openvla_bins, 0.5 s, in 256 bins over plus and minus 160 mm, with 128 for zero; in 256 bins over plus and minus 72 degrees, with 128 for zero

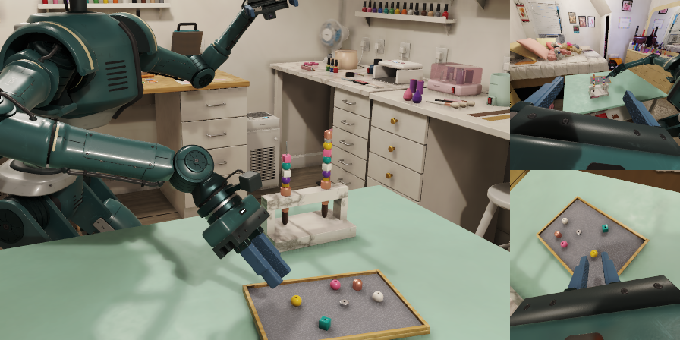R 34 158 820, 64 77 -5, -42 30 -86, 24. L 50 -437 1447, 16 41 -90, -97 25 -6, 110. Base. Camera 470, 0 -95 -32

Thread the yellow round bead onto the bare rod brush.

139 138 129 128 128 128 57 128 128 128 128 128 128 255 128 128 128
